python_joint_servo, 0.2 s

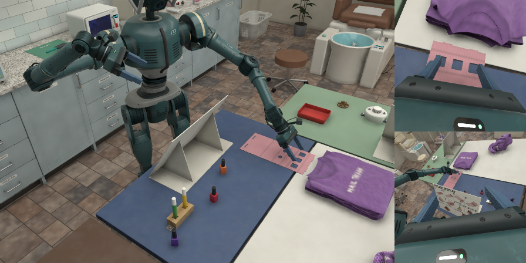R joints 66 80 -30 119 -58 67 -10, 404 -233 1321, 44 73 -53, 83 -56 -8, 110. L joints 56 35 -77 52 -147 41 64, 665 372 845, 60 24 -76, 38 -93 0, 84. Torso joints 495. Base. Camera 1425 -651 1841, -68 43 -59, 55 84 -2
right.servo_j([1.150, 1.400, -0.520, 2.076, -1.019, 1.175, -0.182])
right.gripper.move(0.110)
left.servo_j([0.974, 0.605, -1.348, 0.915, -2.572, 0.723, 1.125])
left.gripper.move(0.084)
torso.move(0.495)
base.move(0.000, 0.000, 0.000)

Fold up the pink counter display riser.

left.servo_j([0.971, 0.592, -1.348, 0.881, -2.566, 0.700, 1.111])
